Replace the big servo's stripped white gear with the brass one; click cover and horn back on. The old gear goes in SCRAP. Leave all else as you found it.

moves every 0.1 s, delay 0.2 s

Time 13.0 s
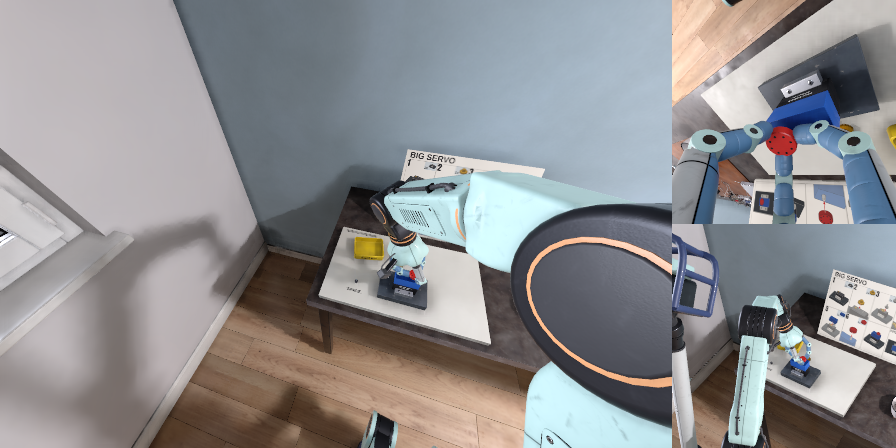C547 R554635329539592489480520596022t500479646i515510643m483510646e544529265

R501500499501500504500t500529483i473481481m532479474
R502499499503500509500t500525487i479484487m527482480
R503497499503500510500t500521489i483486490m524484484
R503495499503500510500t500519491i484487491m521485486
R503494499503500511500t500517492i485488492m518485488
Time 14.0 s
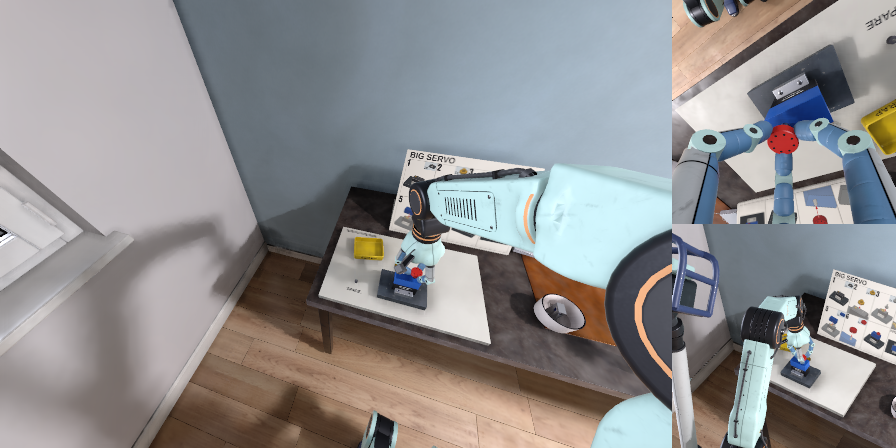C547 R555631328509600497476505597024t500479646i518509646m483509645e552523256

Rm513489492
hold
R502500502500499500500i488491493
R509501511500496500500
R518503522500493501500
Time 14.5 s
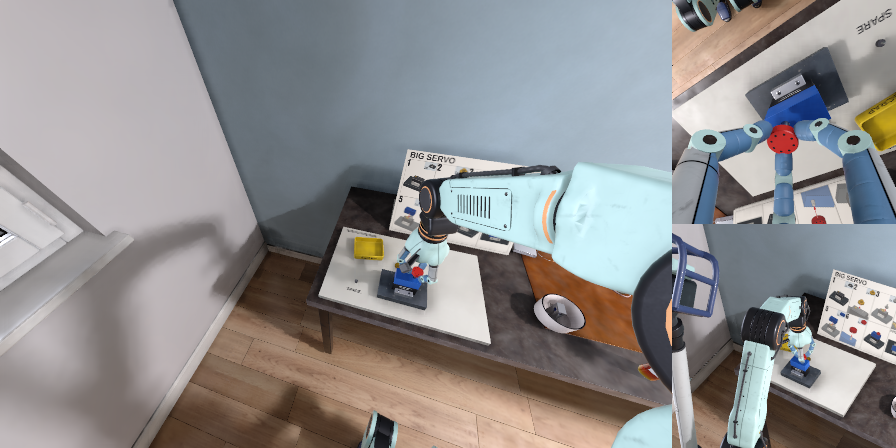C547 R555631329507600498475503597024t500479646i518509646m483509645e552523256

R527505532500487502500i488491494
R532507537500483502500
R530516534501481502500
R523527527501481502500
R513539515501481502500
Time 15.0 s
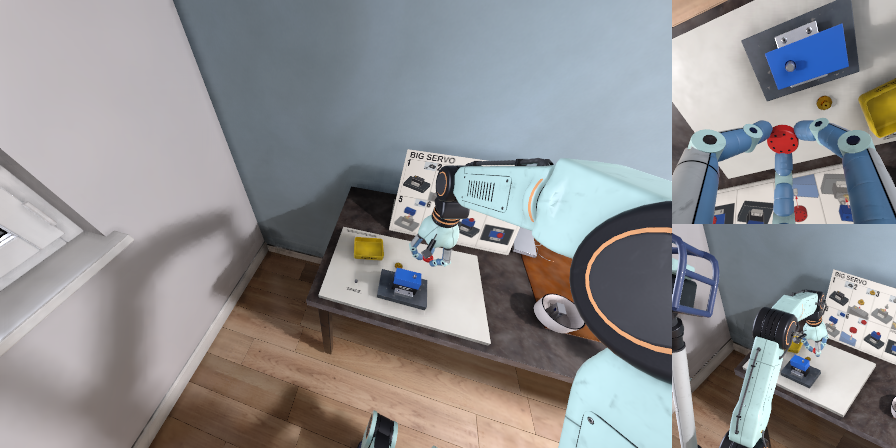C547 R568635344504600499452503588024t500479646i518509646m483509645e558533268

R504547505501483502500m512490493
R500543500501488502500
R500533499501493501500
R500520499
R499509500
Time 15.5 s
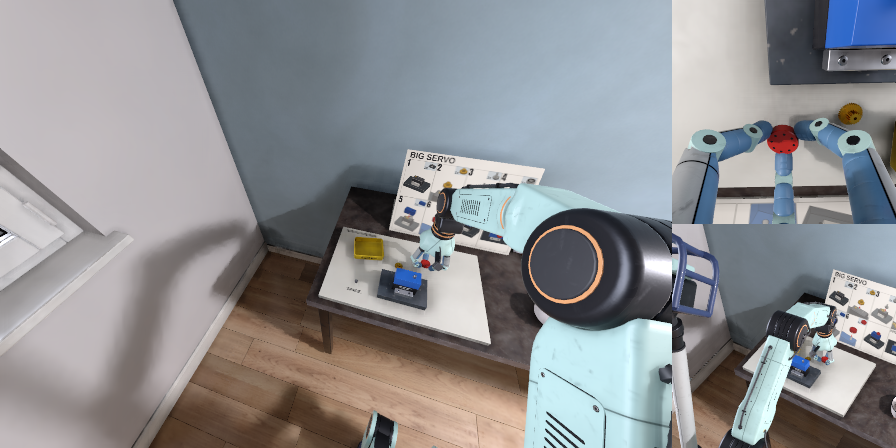C547 R572656348500600500431500572024t500479646i518509646m483509645e561544277

R499504500
R500501500
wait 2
Rt500507497i494495497m506495497
Rt500499500i499500500m501500500
Rt500498500i502501500m498501500
